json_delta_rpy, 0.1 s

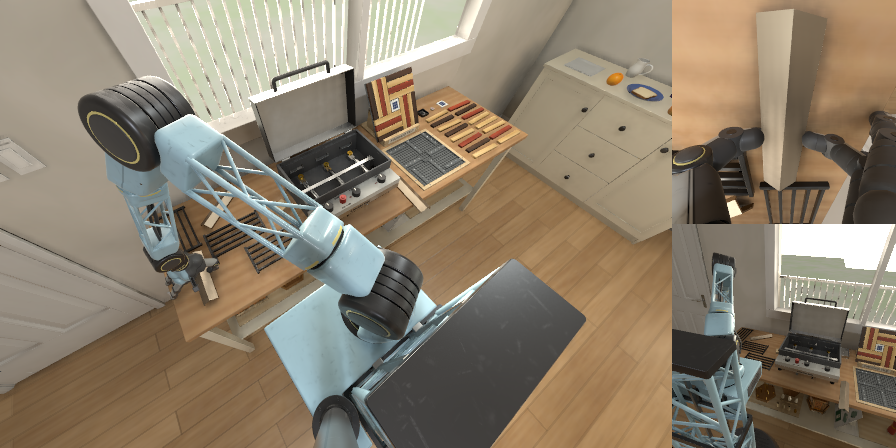R 597 373 15, 17 0 -99, 9 100 1, 46, tips 0 -37 160, 30 113 166, 0 32 161, -30 113 166. Base. Camera -4 162 955, 42 -32 -85, -60 -80 0

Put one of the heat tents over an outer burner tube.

{"arm": {"position": {"x": 0.0, "y": 0.1, "z": 6.3}, "grip": 0.20, "middle": {"middle_x": 0.0, "middle_y": -1.5, "middle_z": -0.5}, "ring": {"ring_x": 0.0, "ring_y": -1.0, "ring_z": 0.6}}}
